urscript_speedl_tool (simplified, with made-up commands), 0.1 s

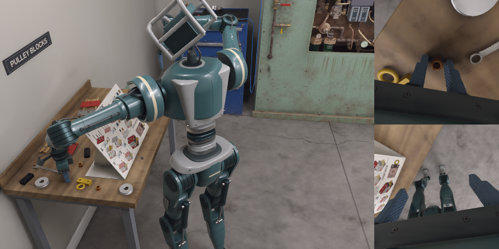R -105 692 1606, 0 100 0, 82 0 57, 110. L -581 1027 1131, -1 100 0, -38 0 92, 30. Base. Camera 1042, -2 56 83, 100 4 0

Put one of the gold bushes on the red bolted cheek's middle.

right: speedl(in_tool([0.000, 0.000, 0.000, 0.00, 0.00, 0.00]), a=5)
right: rq_move(0)
left: speedl(in_tool([0.000, 0.000, 0.000, 0.00, 0.00, 0.00]), a=5)
left: rq_move(233)
set_base([0.000, 0.000, 0.00])
